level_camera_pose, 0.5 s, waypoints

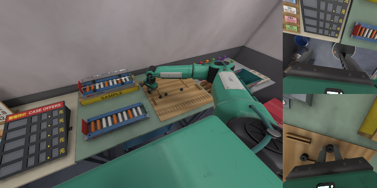R 73 614 538, 0 100 0, -75 0 66, 24. L -494 302 45, 0 100 0, 93 0 38, 110. Base. Head -22 50. Camera 1476, 0 77 64, 100 0 0
R518653384500600500425500566024 L377576261500600500593500538110 B500500500 E500500

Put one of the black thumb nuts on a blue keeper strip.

R515647382500600500419500559015 L376576261500600500593500538110
